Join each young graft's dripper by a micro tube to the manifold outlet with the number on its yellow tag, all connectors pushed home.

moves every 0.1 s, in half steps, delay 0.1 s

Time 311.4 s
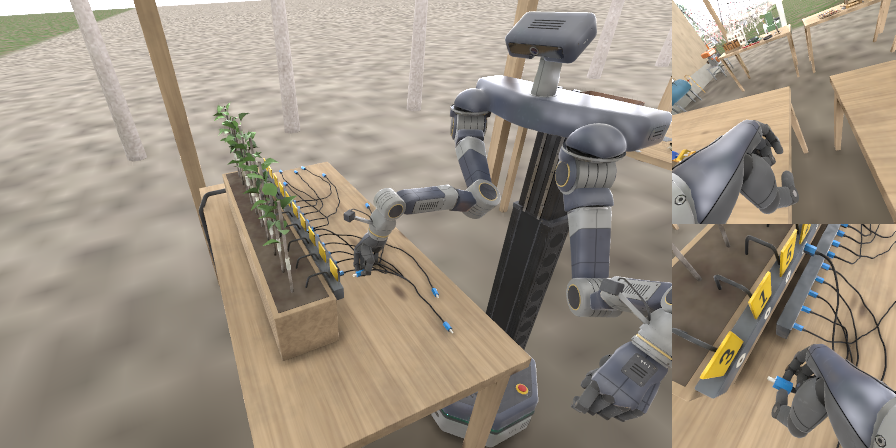C533 R509675448490581442466552578003t518533606i519558607m506545563r490543556l478542551e596632484 L604657345480596521572500569015t517474607i517432607m506456574r490460566l478461560e648658407

R484502497500502500500
hold
R500498502
hold
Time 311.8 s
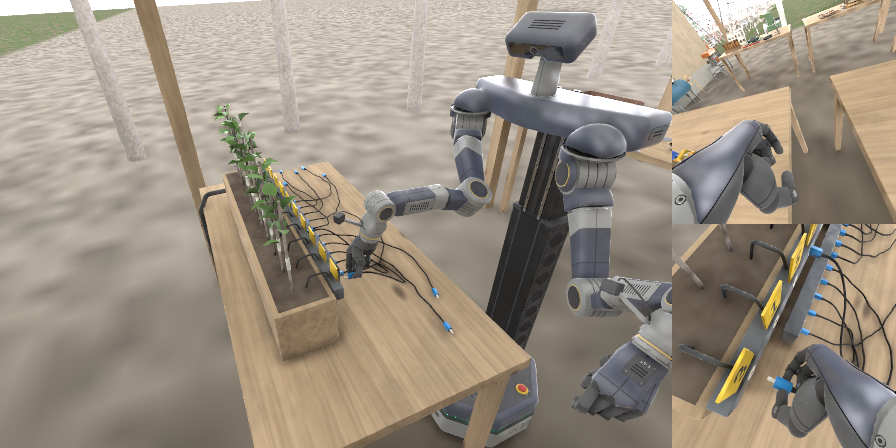C533 R506675447489581442468552579003t518533606i519558607m506545563r490543556l478542551e594631484 L605657345479596521572500569015t517474607i517432607m506456574r490460566l478461560e648658407

R502498502
R496498499500496502500
R485498495499490506500
R477498492501488506500
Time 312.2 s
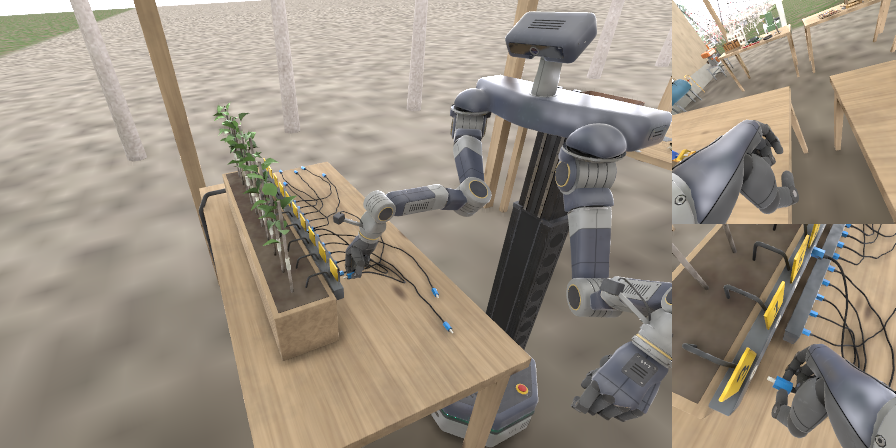C533 R504675446490580441463551577003t518533606i519558607m506545563r490543556l478542551e593631484 L605657345479596521572500569015t517474607i517432607m506456574r490460566l478461560e648658407

R479500492501494504500
R483498495
R488498498
R490498500
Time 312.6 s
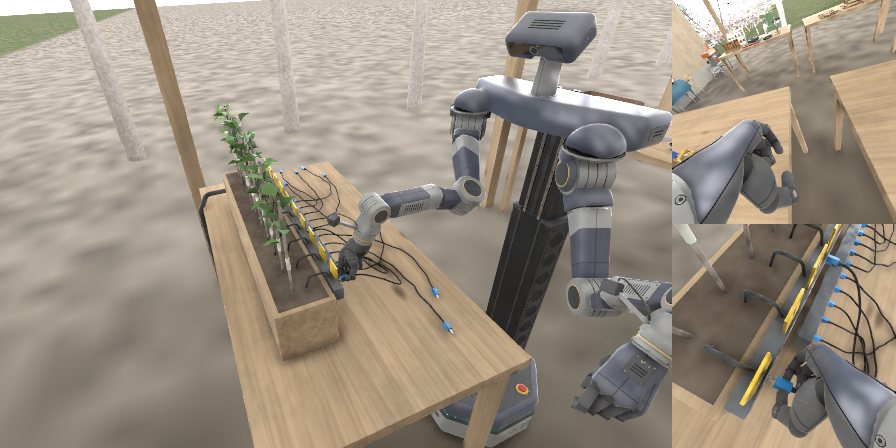C533 R500675444489581442461550577003t518533606i519558607m506545563r490543556l478542551e589630485 L604657345480596521572500569015t517474607i517432607m506456574r490460566l478461560e648658407

R490498498
R491496496t500504497i501494498
Rt500506497i501493497
Rt501504497i501494497
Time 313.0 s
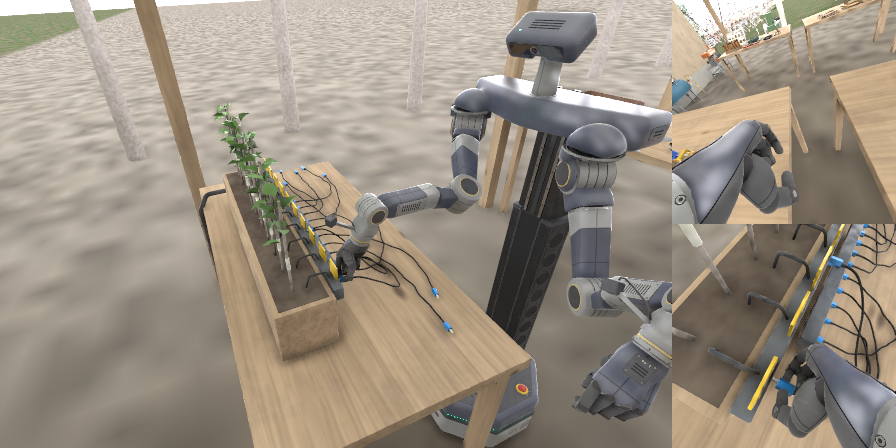C533 R499675444490581442461550577003t518534606i519559608m506545563r490543556l478542551e587629485 L605657345479596521572500569015t517474607i517432607m506456574r490460566l478461560e648658407

Rt501505497i501492496
Rt502506496i502491495
Rt501508496i502490495
Rt502510494i503487493
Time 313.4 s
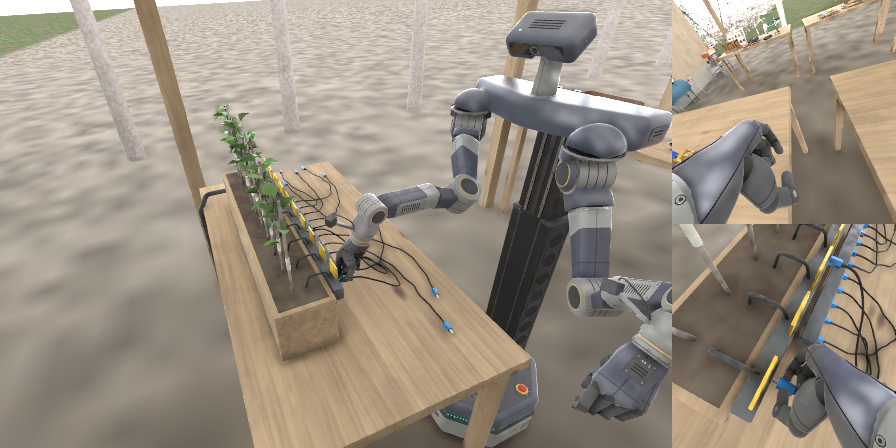C533 R499675444489581442461550577003t518534605i519559608m506545563r490543556l478542551e587629485 L605657345479596521572500569015t517474607i517432607m506456574r490460566l478461560e648658407

Rt503520487i505479485m500500501r500500501
R496496499t505529479i506471475
R495492495i502471473
R493492495t507531477i507470473r499500499
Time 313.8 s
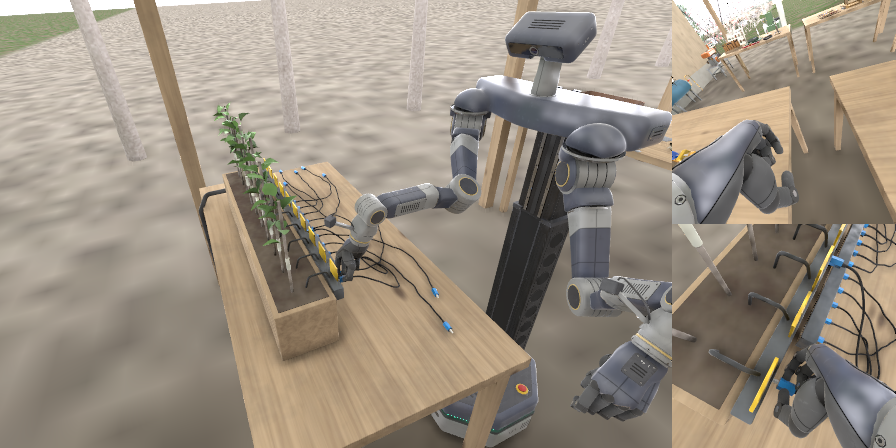C533 R498676443490581442461551577001t517536605i518558607m506545563r490543557l478542551e586629485 L604657345480596521572500569015t517474607i517432607m506456574r490460566l478461560e648658407

R491490496i508470475m500500499
R487490495t506528478
Rt506527479i508467474
hold
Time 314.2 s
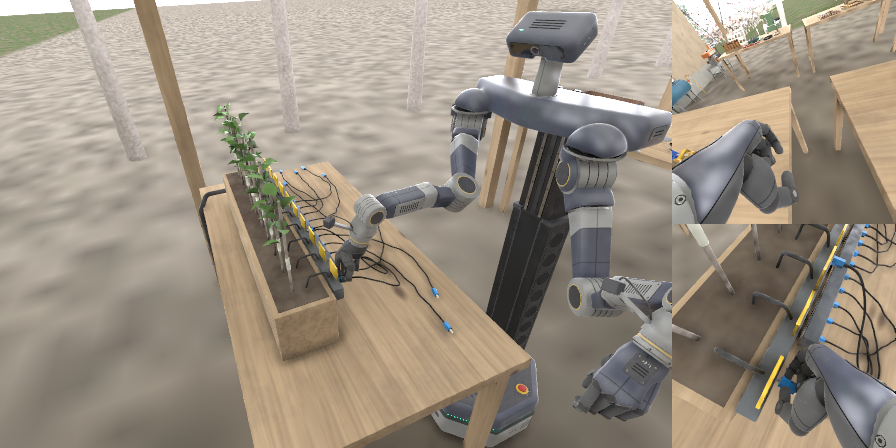C533 R498675442490581442461551577000t516538604i518561607m506545563r489543556l478542551e584628485 L605657345479596521572500569015t517474607i517432607m506456574r490460566l478461560e648658407

R490494498
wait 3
Ri509467473
hold
hold
R494496499t505517489i505477486
R498498502t501503499i501495499
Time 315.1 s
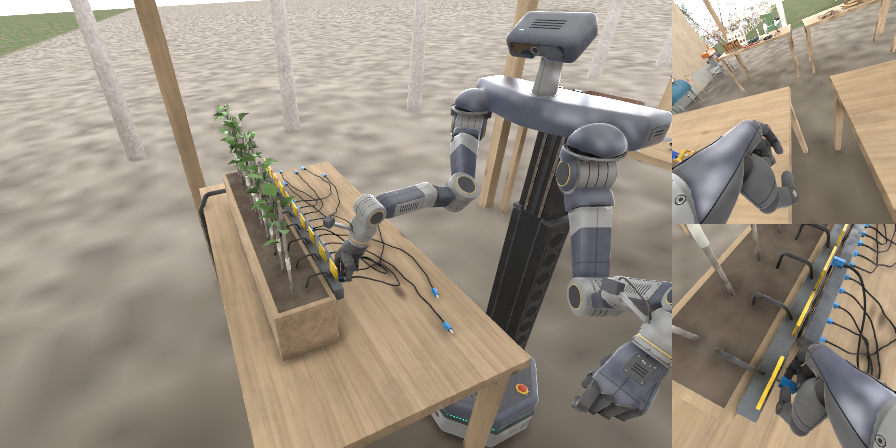C533 R498675442490581442462551577000t516538604i518561607m506545563r489543556l478542551e585628485 L605657345479596521572500569015t517474607i517432607m506456574r490460566l478461560e647658407

Rt500499500i500501500
R500498500t500498500i500502500
R507500503499504496500t500497499i499503499
R518500512498508491500t500494501i499503499m500499502r500499501l500499501e507492493
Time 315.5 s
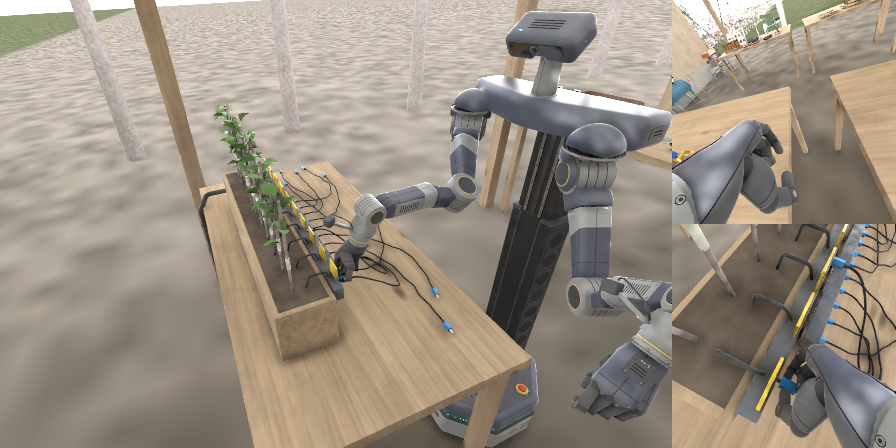C533 R498675442489580442462551577003t516536605i518563608m506545563r489543556l478542551e585628485 L604657345480596521572500569015t517474607i517432607m506456574r490460566l478461560e647658407

R524498515498512491500t501493503i499504500m500499506r501497503l500500503
R523496517500512492500t502495501i500501500m500498507r500498506l501498505
R522498514500512490500t502498500m500499507r500499504l501499503
R518500514500512490500t501500500m500500506r500500503l501498504
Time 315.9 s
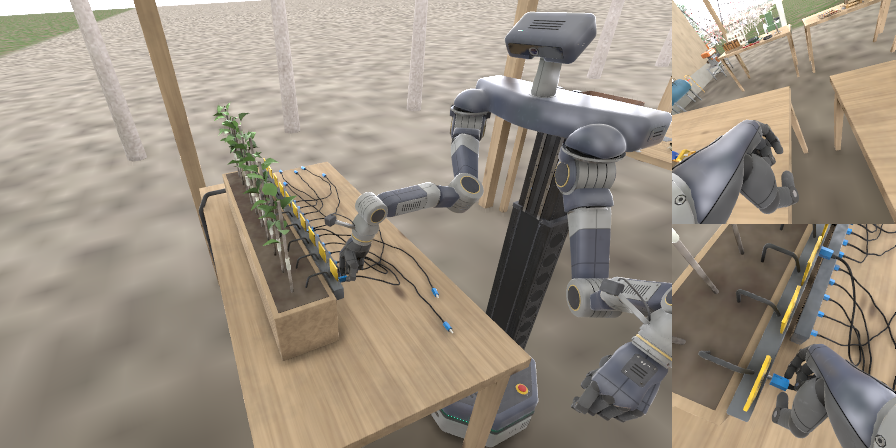C533 R503675445490581442474554580011t517529606i517566608m506543570r490540561l478540555e588627484 L605657345479596521572500569015t517474607i517432607m506456574r490460566l478461560e648658407

R510498510r500500502l501499504
R503498505498502500500
Rm500500501r500500502
R504498503500500500500m500500501r500500502l500500501
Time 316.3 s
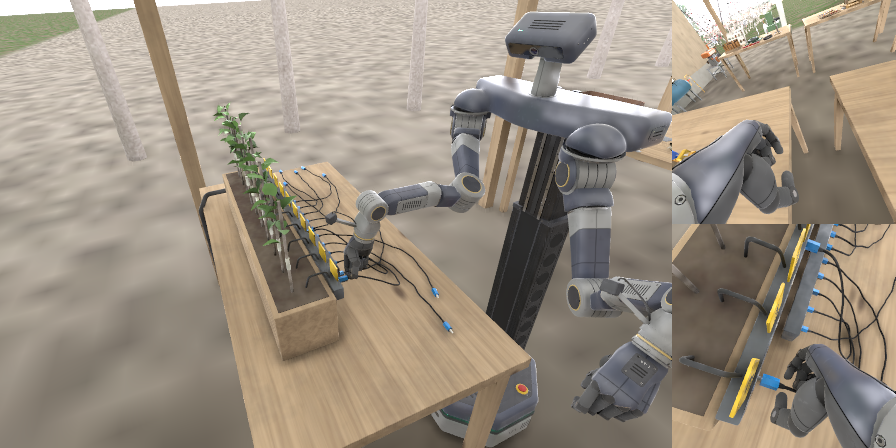C533 R504675446489580442477555580010t517529607i518566608m506543573r490540563l479539559e588627484 L604657345480596521572500569015t517474607i517432607m506456574r490460566l478461560e648658407

Rr500500502
R502498502t500504500i500496500r500500502
Rt500505500i500495500
R499500504
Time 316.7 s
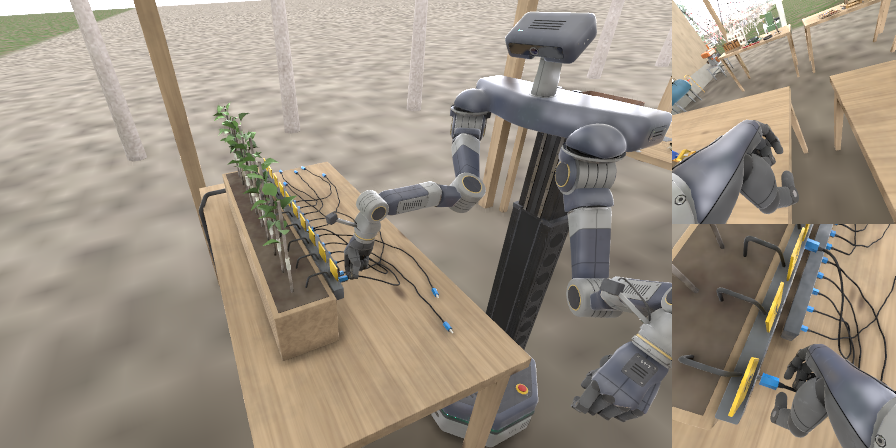C533 R504675446490581442477555580008t517531607i518564608m506543574r490540565l479539560e589627484 L605657345480596521572500569015t517474607i517432607m506456574r490460566l478461560e648658407

Ri501495500
Ri501495500
Rt500501500
Rt500502500i500498500
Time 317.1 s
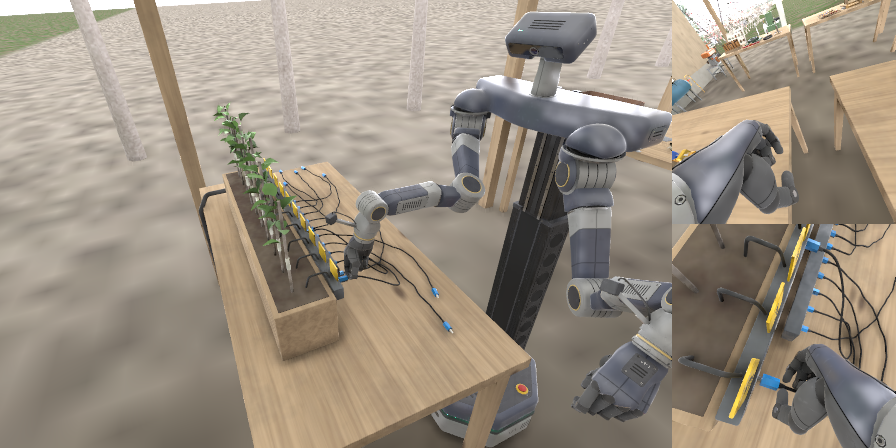C533 R504675446490581442477555580001t517535607i519557608m506543574r490540566l479539560e588627484 L604657345480596521572500569015t517474607i517432607m506456574r490460566l478461560e648658407

Rt500503500
Rt501504497i501495497m500500499r500500499l500500499
Rt500501500i500499500m500501500r500500501l501500500
Rt501504497i501495497m500500499r500500499l500500499
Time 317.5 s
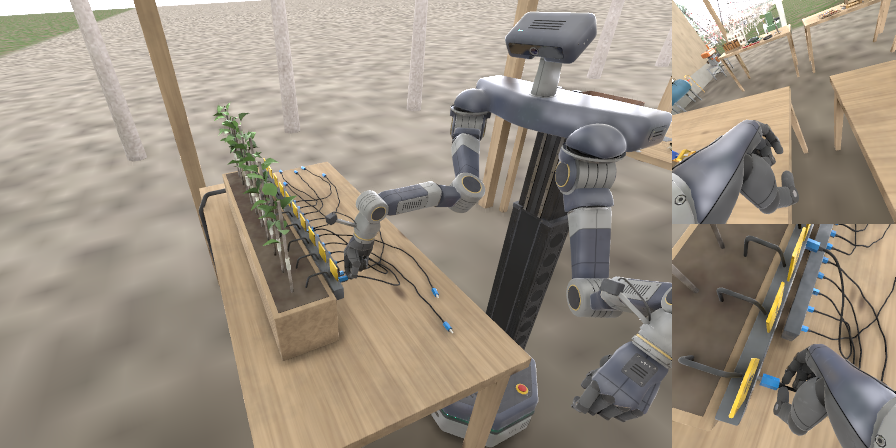C533 R504675446490581442477555580000t518537606i519555607m506543574r490540565l479539559e588627484 L605657345480596521572500569015t517474607i517432607m506456574r490460566l478461560e648658407

R498498502t501509495i501491495m500500497r500500497l501500497
R494498501t501510495i502490495
R490496500t501508496i501492496m500500497r500500497
R486494497t501507497i501493497m500500497r500500497l501501497
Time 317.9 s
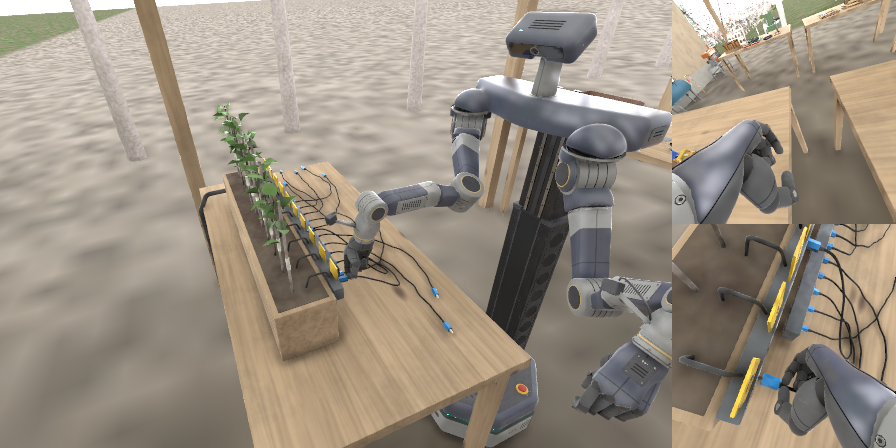C533 R503675445490581442477555580000t516538606i519555607m506543570r490540562l479539556e587627484 L605657345479596521572500569015t517474607i517432607m506456574r490460566l478461560e648658407

R482490497t502505498i500494498m500500497
R480490496t503503498i501496498m500500497r500500497
R477488493t503503499i501496499m500500497r500501497l500500498
R471488492t501502499i500496498r500501498l500501499
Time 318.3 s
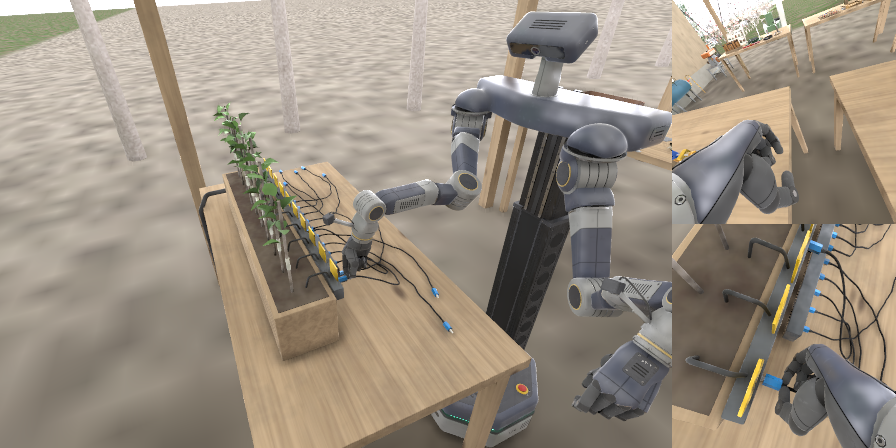C533 R502674445491581442478555581000t517538605i519556608m506544567r490540559l479540554e584625484 L605657345479596521572500569015t517474607i517432607m506456574r490460566l478461560e648658407

R471490492t501501500i501496499r500502500
R469492492t501500500m500500501l500500501
Ri501495498m500500503r500500502l500499502
Rt501499501i501495498r500500503l500499502
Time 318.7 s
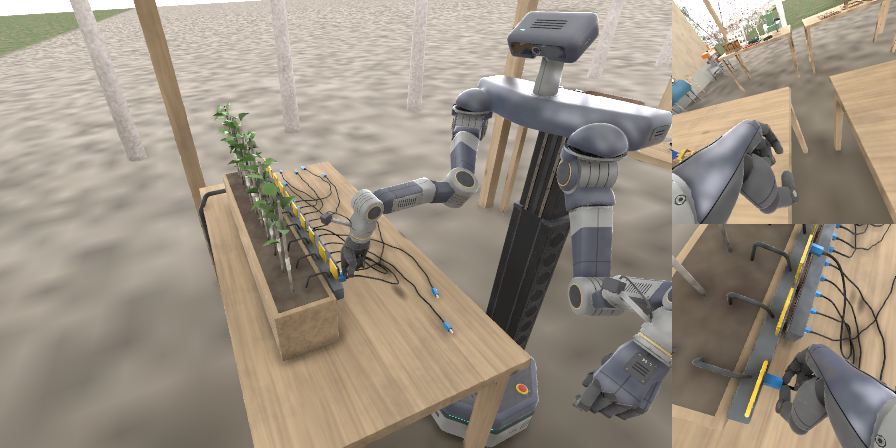C533 R501673445491581442478555581000t516540605i518558609m506543568r490541560l479540554e583624485 L605657345479596521572501569015t517474607i517432607m506456574r490460566l478461560e647658407

Rt501498501m500500503l500500502
Ri501495498m500500503l500500502
Rr500499502
hold
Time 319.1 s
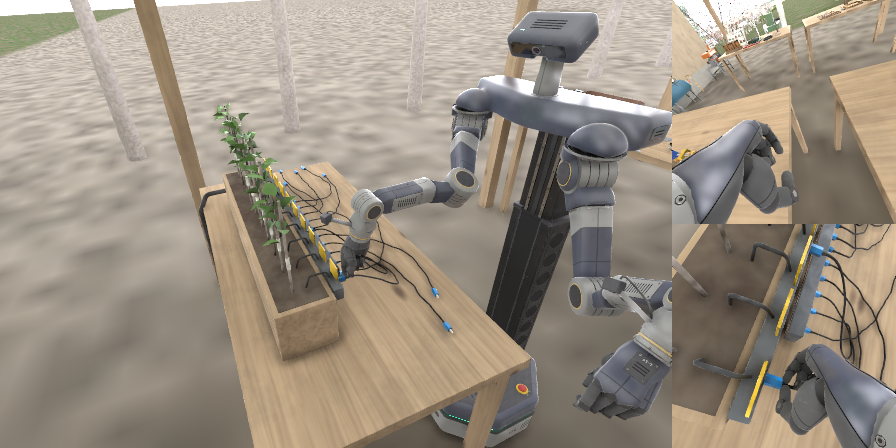C533 R501673445490581442478555581000t516540605i518558609m506543571r491541563l478540557e582624484 L605657345479596521572501569015t517474607i517432607m506456574r490460566l478461560e647658407

R479496494
R490498498t501496502i500498499m500500501l501500501
R501496504t501490502i499505499m500500502r499500502l500500502
R508484512500498502500t501487502i499510499l500499502
R514470523500494502500t501488502i499510499m500500502r500500502l500500502
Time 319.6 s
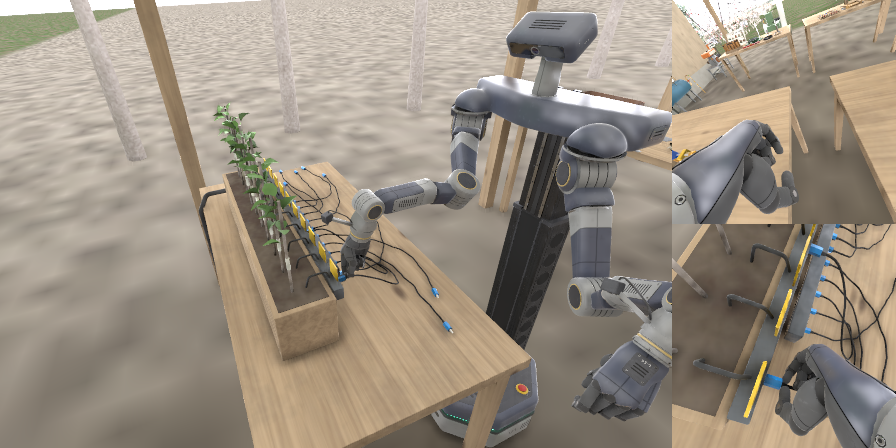C533 R501673445489581442477555580003t517534606i518560608m507543572r490540564l479540558e586625484 L604657345480596521572500569015t517474607i517432607m506456574r490460566l478461560e647658407

R528460532501486504500t500494500m500500502
R542460535504480509500e553512492
R552466535506474513500e562522496
R559476534506470513500e569530503
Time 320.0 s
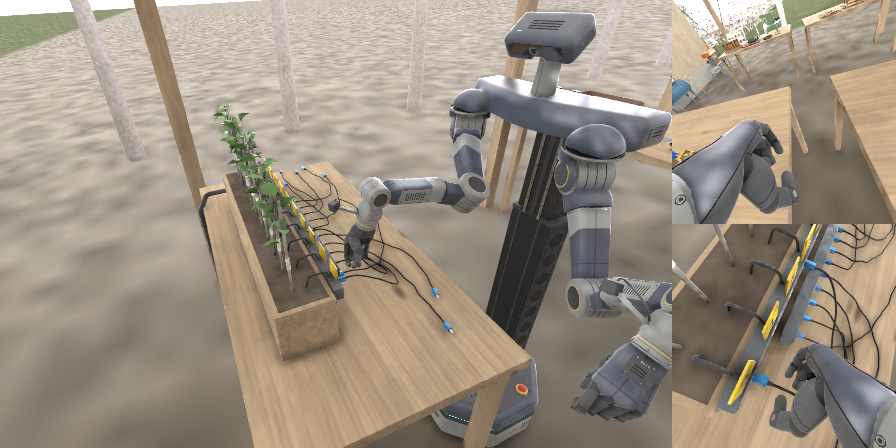C533 R509664452492581442463551577016t517526607i517569608m507543574r490540566l479540559e597628482 L605657345479596521572500569015t517474607i517432607m506456574r490460566l478461560e648658407

R563488531506468513500
R567496531506468513500
R572504530505466515500
R575508531505466515500
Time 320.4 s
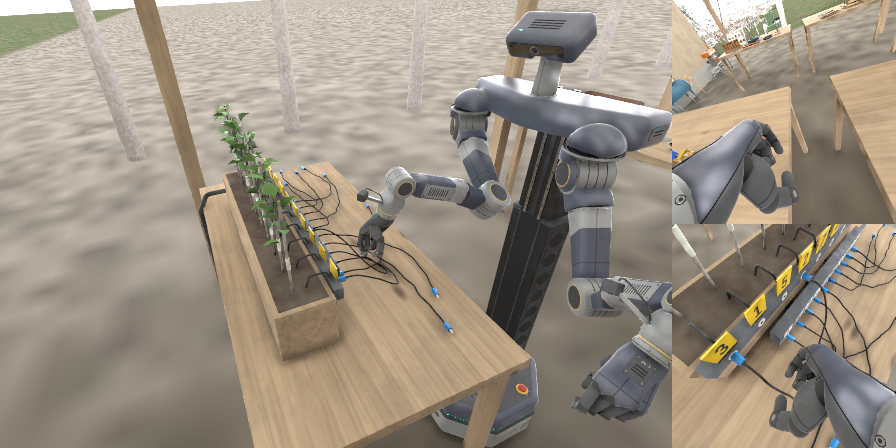C533 R522663457497583444442544569016t517526607i517569608m507543574r490540566l479540559e614639487 L604657345480596521572500569015t517474607i517432607m506456574r490460566l478461560e648658407

R577510531506468513500
R575510531506468513500e565550551
R575510531505466515500e562550561
R575510531505466515500e555552574
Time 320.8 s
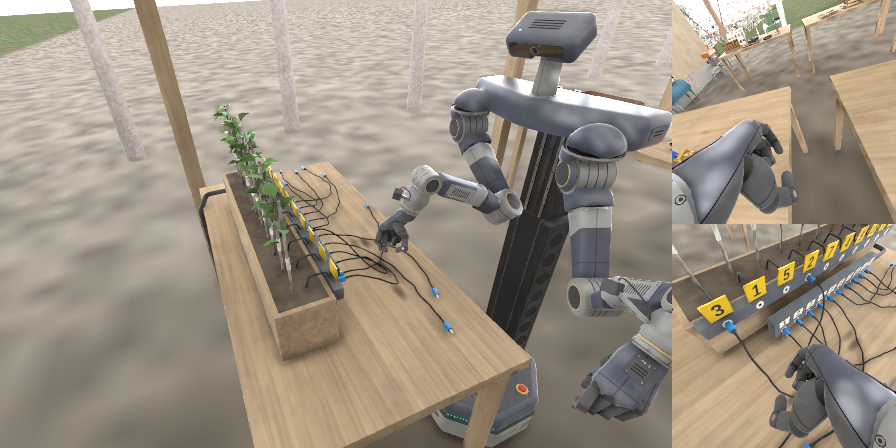C533 R539665464501585447422534553016t517526607i517569608m507543574r490540566l479540559e629651499 L605657345480596521572500569015t517474607i517432607m506456574r490460566l478461560e648659407

R575510531506468513500
R575510531506468513500e523560600
R572514528506466513500e492574623
R566520525504466513500e452578641
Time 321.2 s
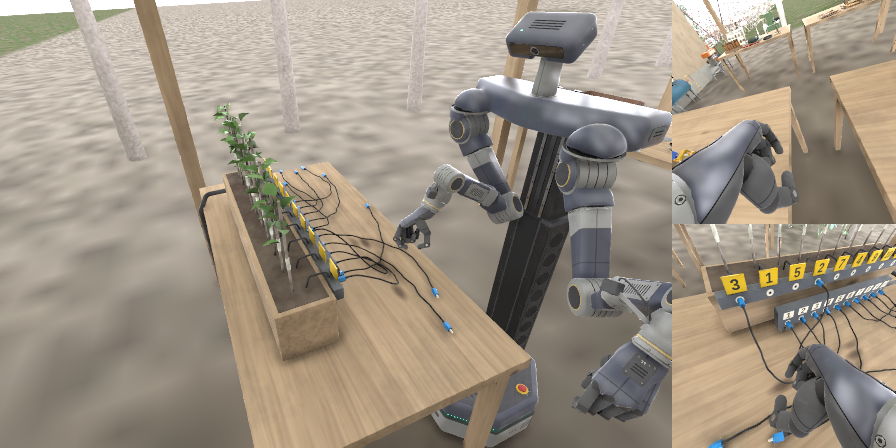C533 R556668470504587452408522532016t517526607i517569608m507543574r490540566l479540559e634665523 L605657345479596521572500569015t517474607i517432607m506456574r490460566l478461560e647658407

R553526520504472511500e411568644
R539530518504476509500e393546630
R533538517504476509500
R534554513504472511500
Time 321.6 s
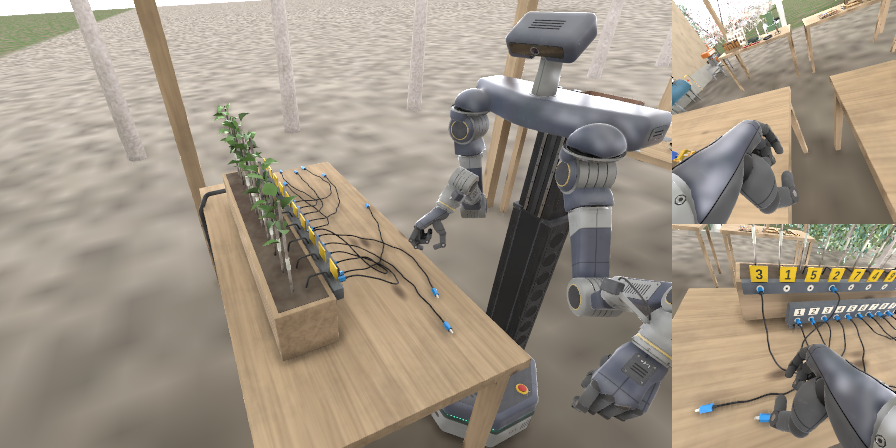C533 R567674474505589455401512512016t517526607i517569608m507543574r490540566l479540559e612676553 L604657345480596521572500569015t517474607i517432607m506456574r490460566l478461560e647658407

R534566513506470513500e402486615
R530572516506472511500e431476595
R524572513504476509500e461476574
R517566509503482507500e486482552
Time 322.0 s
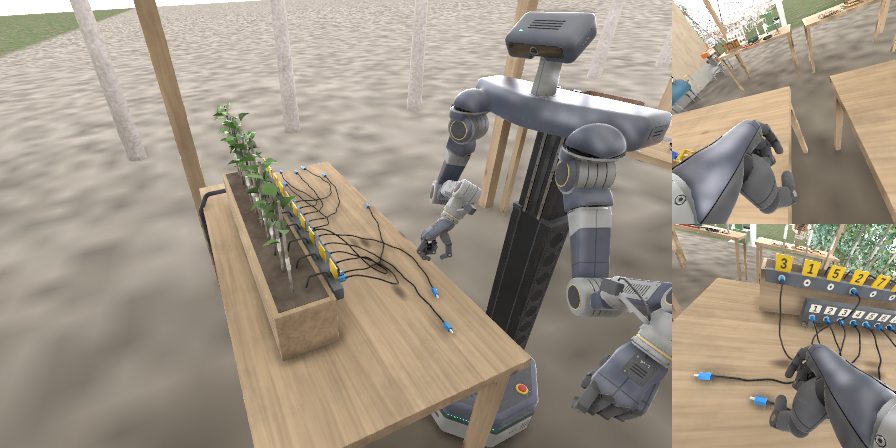C533 R574690477506592460401502489016t517526607i517569608m507543574r490540566l479540559e596671574 L604657345480596521572500569015t517474607i517432607m506456574r490460566l478461560e647658407

R511556506501488504500e501488535
R505540505e508494520
R501524504e509498508
hold
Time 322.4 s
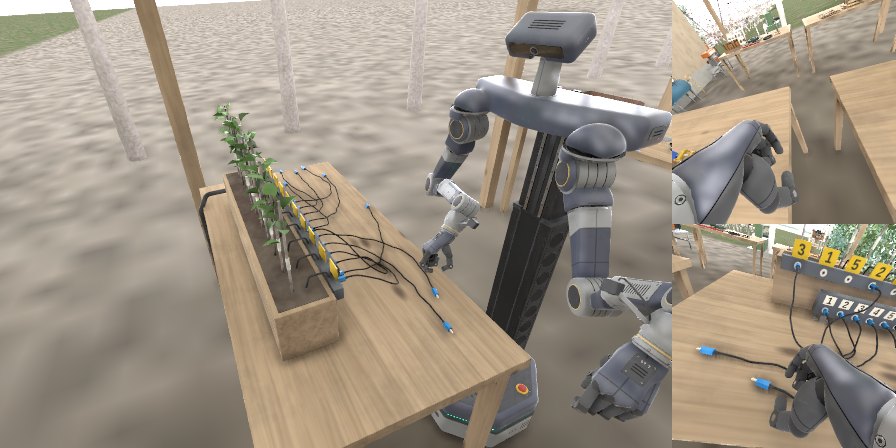C533 R575700477506592461401500484016t517526607i517569608m507543574r490540566l479540559e597670579 L605657345479596521572500569015t517474607i517432607m506456574r490460566l478461560e647658407

R502500502
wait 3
R502500502
R506500501500500498500
R511500498499500496500
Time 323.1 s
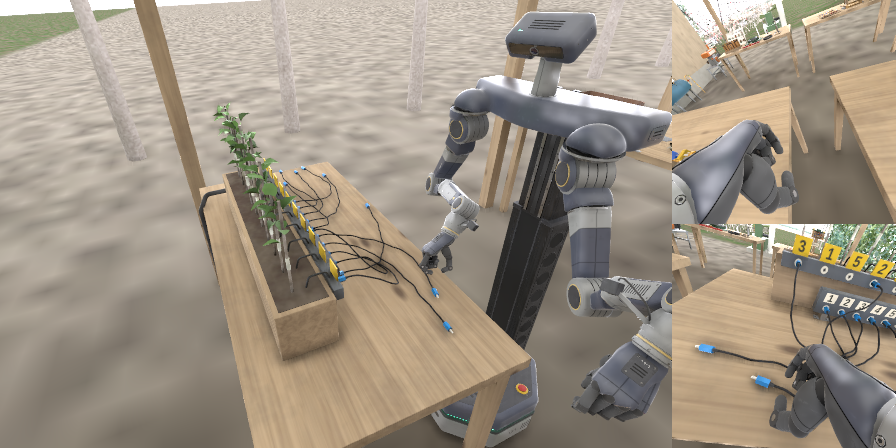C533 R576700477506592461401500484016t517526607i517569608m507543574r490540566l479540559e597670579 L604657345480596521572500569015t517474607i517432607m506456574r490460566l478461560e647658407

R515500497499500496500e513504496
R519500496497500495500e517504495
R524498492497500493500e518504493
R529498489498500491500e518506489
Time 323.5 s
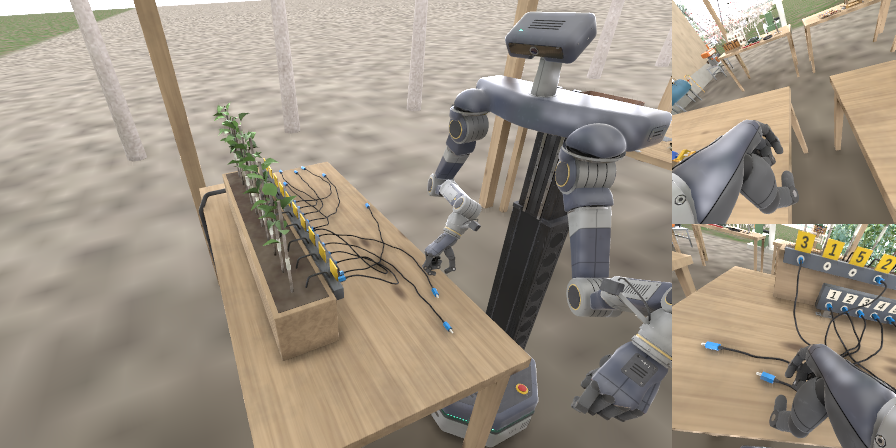C533 R580700476511591460401504484016t517526607i517569608m507543574r490540566l479540559e600671578 L605657345480596521572500569015t517474607i517432607m506456574r490460566l478461560e647658407

R531496486496500491500e521508488
R534492482494498491500e521508486
R535488478494498491500e522508482
R536484474492500490500e521508478
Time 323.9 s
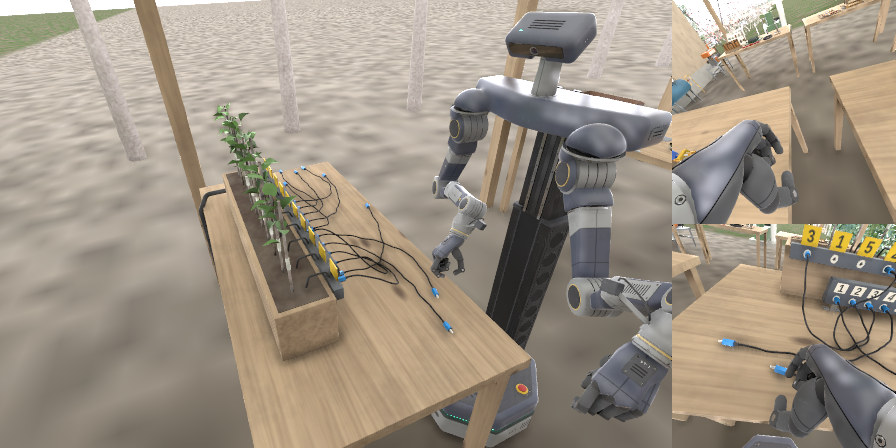C533 R586699472517589457402510483016t517526607i517569608m507543574r490540566l479540559e605672574 L604657345480596521572500569015t517474607i517432607m506456574r490460566l478461560e647658407

R534480472490500490500e519508475
R531474467489498492500e518508471
R530468463489498492500e517508467
R526464462487498493500e513508466
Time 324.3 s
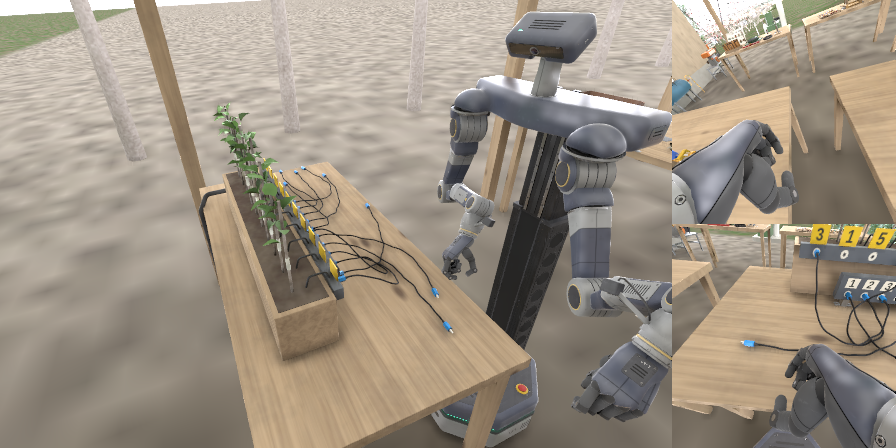C533 R594694464523584451403515481016t517526607i517569608m507543574r490540566l479540559e609674568 L605657345480596521572500569015t517474607i517432607m506456574r490460566l478461560e647658407

R522460461487498495500e507508465
R516456460486496497500e501506462
R510454459486496499500e495506460
R505452462485496501500
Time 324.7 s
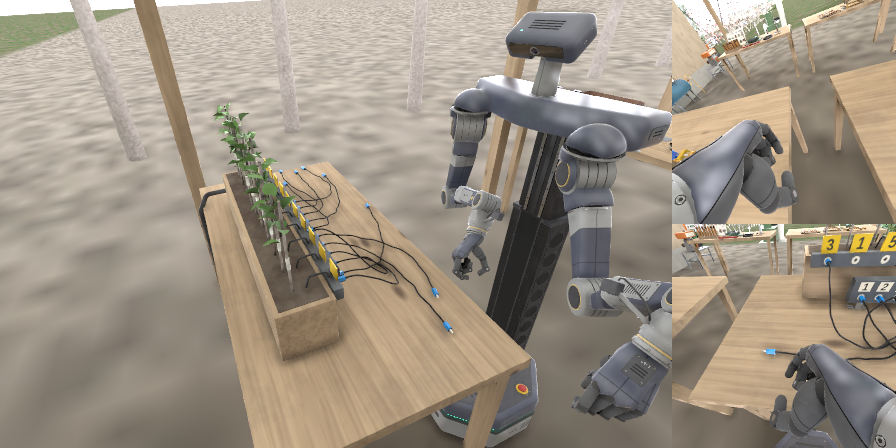C533 R598683453526578443404516477016t517526607i517569608m507543574r490540566l479540559e609675560 L605657345480596521572500569015t517474607i517432607m506456574r490460566l478461560e647658407

R499452465487496504500
R496454469488496508500
R489458473488498510500e471500470
R484462479489498512500e460498476
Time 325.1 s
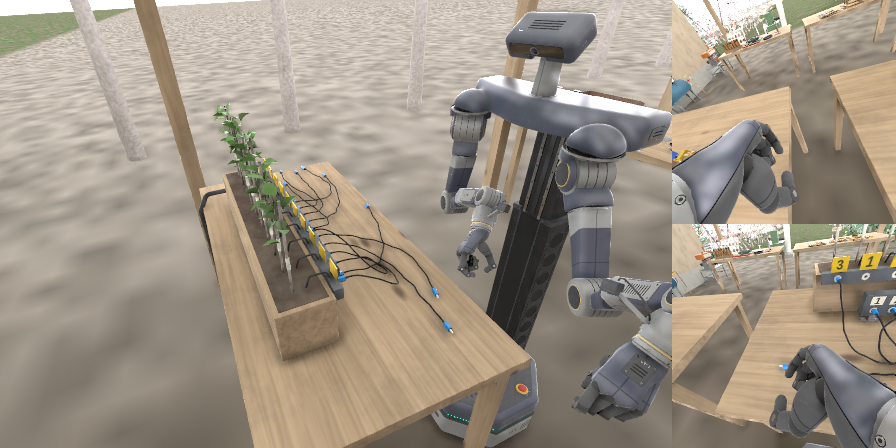C533 R597674446525574437404510474016t517526607i517569608m507543574r490540566l479540559e605676552 L604657345480596521572500569015t517474607i517432607m506456574r490460566l478461560e647658407

R475466483493498515500e451496478
R473474491497496516500e452494485
R474484497499496516500e452494493
R471494504501498516500e451492501
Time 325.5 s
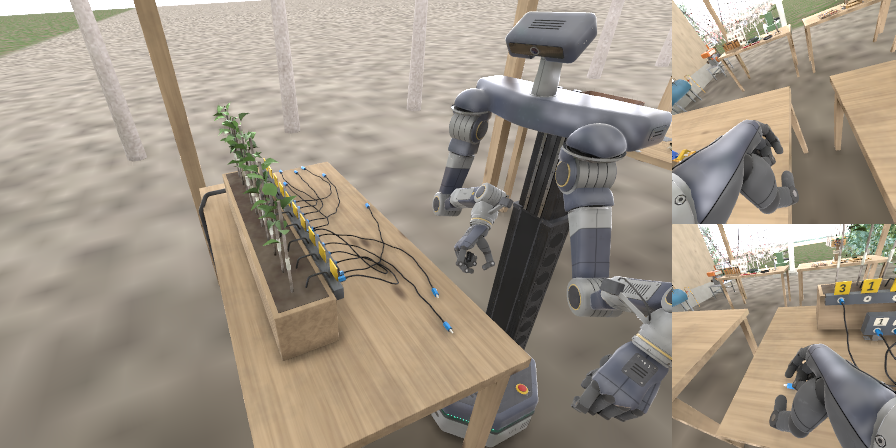C533 R591668442517574435404497471016t517526607i517569608m506543574r490540566l479540559e595675549 L604657345480596521572500569015t517474607i517432607m506456574r490460566l478461560e647658407

R469502510505498517500e450490507
R468510516507498518500e451488513
R469520523509500516500e453486519
R470528529510502512500e457486524
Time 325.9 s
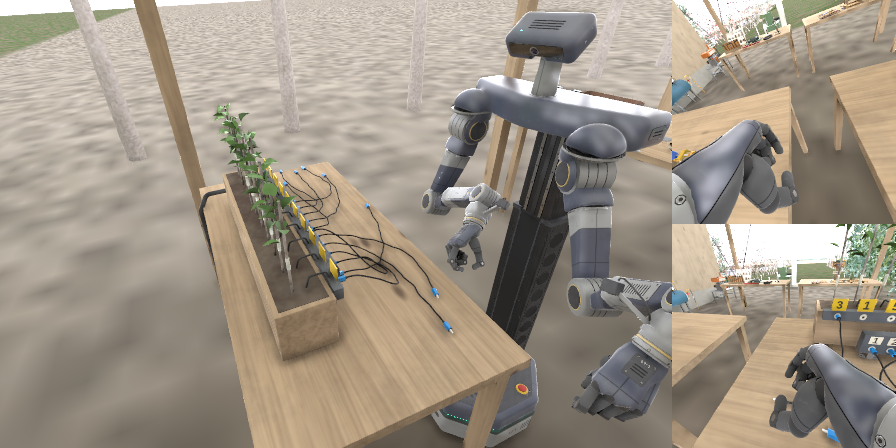C533 R584670445509578438406487470016t517526607i517569608m507543574r490540566l479540559e585672552 L605657345479596521572500569015t517474607i517432607m506456574r490460566l478461560e647658407

R471534533512502511500e460486529
R474538540513502507500e465484532
R479540545514504503500e473484535
R485544546513506498500e479486535
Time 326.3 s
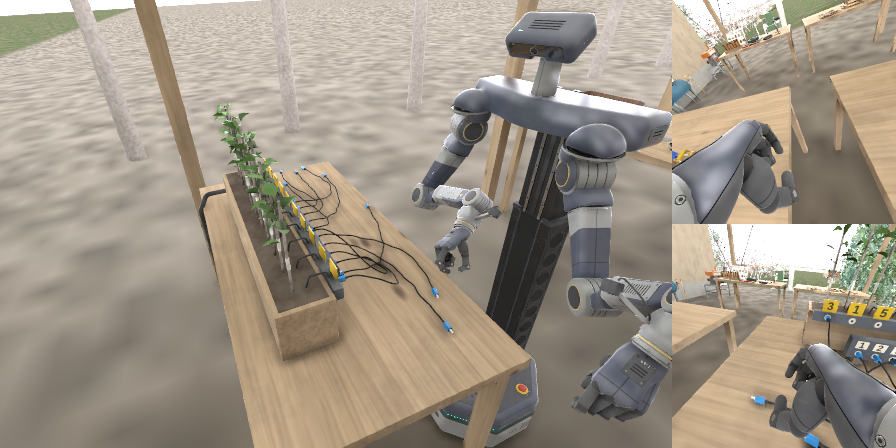C533 R577679454502584446406484471016t517526607i517569608m507543574r490540566l479540559e577669559 L604657345479596521572500569015t517474607i517432607m506456574r490460566l478461560e647658407

R489544547513508496500
R490544549511508494500
R494542550512508492500e491490535
R497538546510508492500e498492530
